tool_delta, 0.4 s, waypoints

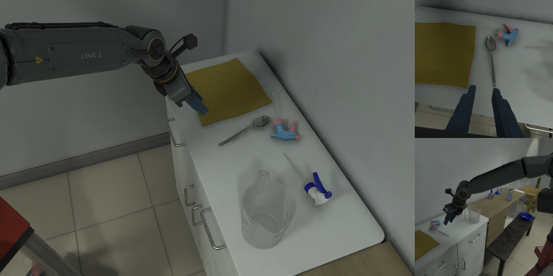R -17 699 669, 42 88 24, 38 7 -92, 30. Camera 869, 0 78 62, 100 0 0

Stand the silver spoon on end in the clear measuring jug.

R539525647502512477500
